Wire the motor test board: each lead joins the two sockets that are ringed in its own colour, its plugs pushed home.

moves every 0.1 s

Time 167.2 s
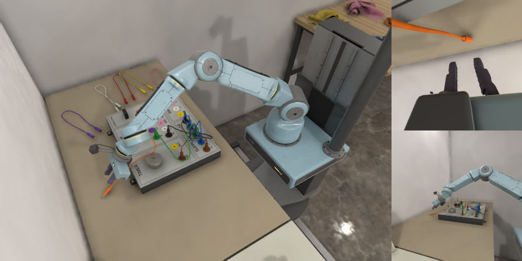C548 R411715392441575471544500410030e499644453

R498521496497486505500
R500515498498490503500
R500508500499495502500
hold
R500501501
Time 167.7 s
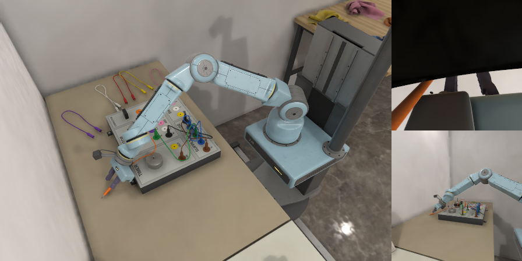C548 R410721391442572462555501417030e496649457

hold
hold
hold
R495502494503500495500
R492504488507500490500
R494509490507500488500
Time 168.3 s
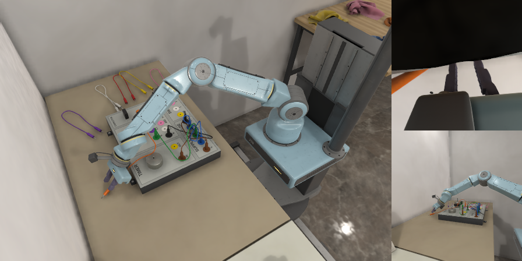C548 R409722389447578466555501417030e494655456

R499510493506500490500e489529495
R499508498504500494500e489529505
R498504501e494516505
Re499503502
hold
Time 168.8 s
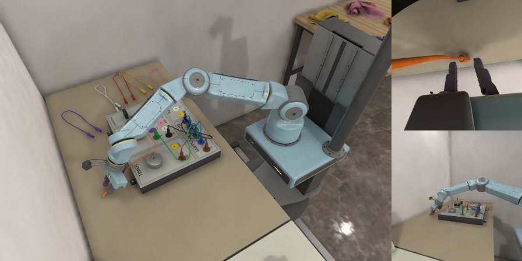C548 R408725387455584470555500417030e490665456

hold
hold
R500500500500500500494
hold
hold
hold
